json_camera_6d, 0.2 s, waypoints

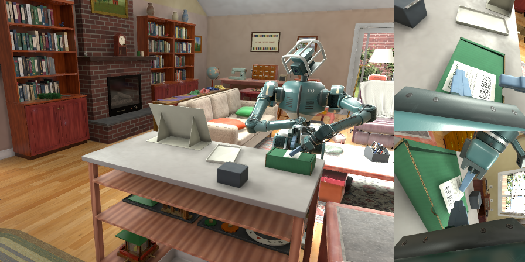R 538 79 1660, -45 61 -65, -19 -78 -60, 0. L 509 123 1584, -71 58 41, 33 -24 91, 0. Base. Camera 608, 2 -97 -26
{"right": {"position": [0.538, 0.079, 1.660], "rotation": [0.872, 0.148, -0.467, -0.188, -0.779, -0.598], "gripper": 0.000}, "left": {"position": [0.509, 0.123, 1.584], "rotation": [-0.627, -0.779, 0.020, 0.330, -0.242, 0.913], "gripper": 0.000}, "base": [0.000, 0.000, 0.000]}

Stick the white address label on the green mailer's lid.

{"right": {"position": [0.518, 0.088, 1.639], "rotation": [0.873, 0.151, -0.465, -0.256, -0.669, -0.698], "gripper": 0.000}, "left": {"position": [0.510, 0.132, 1.587], "rotation": [-0.641, -0.767, 0.024, 0.332, -0.249, 0.910], "gripper": 0.000}, "base": [0.000, 0.000, 0.000]}
